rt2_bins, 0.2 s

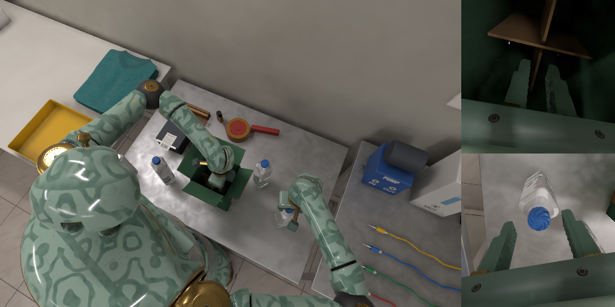R 421 -253 969, -1 0 -100, -57 82 1, 55. L 361 1 903, -1 -1 -100, 96 26 -1, 20. Base. Camera 147 -249 1887, 29 28 -91, 65 -76 -2

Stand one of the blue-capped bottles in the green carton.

0 134 131 110 128 128 128 144 128 129 160 128 128 128 209 128 128 128
